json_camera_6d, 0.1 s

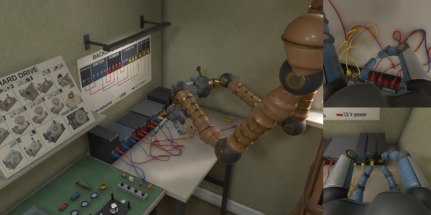R 143 -100 1903, -76 17 63, 65 34 68, 43, tips 0 -31 179, 31 0 179, 0 31 178, -31 0 179. L 89 123 1717, 1 76 65, 35 61 -71, 14, tips 0 17 163, 146 0 157, 0 -17 163, -145 0 158. Base. Camera 1011, 0 -87 -49
{"right": {"position": [0.143, -0.100, 1.903], "rotation": [0.094, -0.926, 0.367, 0.647, 0.337, 0.684], "gripper": 0.043, "thumb": [0.000, -0.031, 0.179], "index": [0.031, 0.000, 0.179], "middle": [0.000, 0.031, 0.178], "ring": [-0.031, 0.000, 0.179]}, "left": {"position": [0.089, 0.123, 1.717], "rotation": [0.938, -0.233, 0.256, 0.346, 0.609, -0.714], "gripper": 0.014, "thumb": [0.000, 0.017, 0.163], "index": [0.146, 0.000, 0.157], "middle": [0.000, -0.017, 0.163], "ring": [-0.145, 0.000, 0.158]}, "base": [0.000, 0.000, 0.000]}

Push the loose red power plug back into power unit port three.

{"right": {"position": [0.143, -0.100, 1.904], "rotation": [0.094, -0.926, 0.367, 0.647, 0.337, 0.684], "gripper": 0.043, "thumb": [0.000, -0.031, 0.179], "index": [0.031, 0.000, 0.178], "middle": [0.000, 0.031, 0.178], "ring": [-0.032, 0.000, 0.179]}, "left": {"position": [0.089, 0.131, 1.721], "rotation": [0.936, -0.211, 0.281, 0.351, 0.581, -0.735], "gripper": 0.016, "thumb": [0.000, 0.018, 0.163], "index": [0.146, 0.000, 0.157], "middle": [0.000, -0.018, 0.163], "ring": [-0.146, 0.000, 0.158]}, "base": [0.000, 0.000, 0.000]}
